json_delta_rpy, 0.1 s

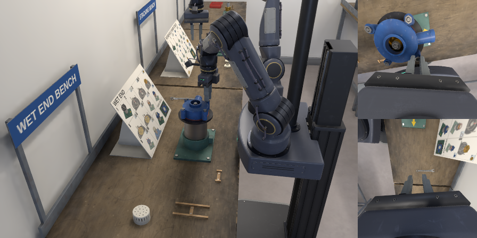R 402 -308 402, 0 0 -100, 99 15 0, 25. L 315 -44 224, 0 0 -100, -28 -96 0, 12. Base. Camera 181 1218 888, 18 -84 -52, -98 -19 -3

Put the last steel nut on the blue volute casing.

{"left": {"rotation": {"roll": 0.0, "pitch": 0.1, "yaw": -0.3}, "grip": 0.09}}
